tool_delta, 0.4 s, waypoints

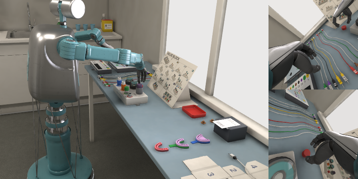R 73 663 1892, -1 100 0, 45 0 89, 43, tips 15 18 124, 24 76 125, 6 76 125. L -177 551 2076, 0 100 0, -93 0 -37, 34, tips 15 -22 124, 24 -72 125, 6 -71 125. Base. Camera 716, 1 36 93, 100 -3 0

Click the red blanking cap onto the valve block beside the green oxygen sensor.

R500500532500500500499t500500500i500500500 L500500500500500500501t500501500i500500500m500500500 B500500500
